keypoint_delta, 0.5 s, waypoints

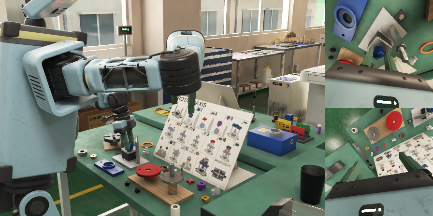R 64 316 1107, -1 100 1, -42 -2 91, 110. L -152 565 1358, 19 98 -9, 42 0 91, 31. Base. Camera 643, 0 28 96, 100 2 0

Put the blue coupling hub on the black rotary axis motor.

R500500500 L490456505503501508496501491 B500500500
